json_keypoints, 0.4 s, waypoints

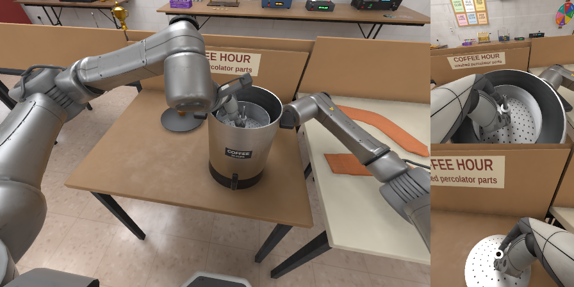R 761 -78 19, 9 53 -84, 98 -18 0, 9, tips 15 31 134, 17 64 135, 7 48 68, -11 46 60. L 531 1 213, 10 -49 -87, -98 -18 -2, 8, tips 16 -33 134, 17 -64 135, 7 -49 67, -11 -47 60. Camera 135 11 538, 67 10 -73, 15 -99 0
{"right": {"points": [749.3, -142.3, 120.3, 746.5, -75.9, 19.4, 774.7, -80.9, 19.4], "thumb": [15.4, 31.4, 134.0], "index": [17.2, 64.4, 135.5], "middle": [7.3, 48.1, 68.2], "ring": [-10.8, 45.6, 60.1]}, "left": {"points": [518.9, 59.3, 316.7, 517.4, -1.5, 212.3, 544.6, 3.3, 212.8], "thumb": [15.6, -32.9, 134.1], "index": [16.8, -64.4, 135.3], "middle": [7.3, -49.0, 67.5], "ring": [-10.7, -47.1, 59.9]}}

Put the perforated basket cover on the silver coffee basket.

{"right": {"points": [749.8, -142.1, 171.7, 750.7, -76.4, 70.8, 770.4, -79.8, 70.8], "thumb": [16.4, 40.6, 132.1], "index": [18.2, 56.3, 133.4], "middle": [7.3, 48.1, 68.0], "ring": [-10.8, 46.6, 60.1]}, "left": {"points": [519.3, 58.9, 328.8, 517.1, -2.1, 224.5, 545.9, 3.1, 225.0], "thumb": [15.6, -31.7, 134.1], "index": [16.8, -65.6, 135.4], "middle": [7.2, -48.1, 68.0], "ring": [-10.7, -47.2, 59.9]}}
